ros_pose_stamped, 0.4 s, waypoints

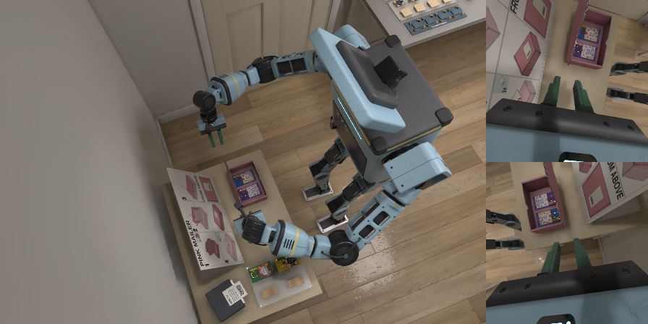R 550 -238 170, 2 51 -86, 100 -2 1, 26. L 548 107 164, -1 -48 -88, -100 1 1, 26. Base. Camera 615 459 1576, -9 -38 -92, -93 35 -5
right_pose: {position: {x: 0.5501, y: -0.2379, z: 0.1700}, orientation: {x: -0.687, y: -0.676, z: -0.194, w: 0.184}}
right_gripper: {position: 0.0260}
left_pose: {position: {x: 0.5482, y: 0.1070, z: 0.1644}, orientation: {x: 0.683, y: -0.687, z: 0.172, w: 0.181}}
left_gripper: {position: 0.0261}
base: {forward: 0.0000, left: 0.0000, turn_left: 0.000}

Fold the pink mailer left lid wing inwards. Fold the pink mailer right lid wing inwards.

right_pose: {position: {x: 0.5468, y: -0.1772, z: 0.1360}, orientation: {x: -0.681, y: -0.681, z: -0.193, w: 0.185}}
left_pose: {position: {x: 0.5463, y: 0.0487, z: 0.1359}, orientation: {x: 0.687, y: -0.683, z: 0.173, w: 0.180}}
base: {forward: -0.0001, left: 0.0001, turn_left: 0.000}
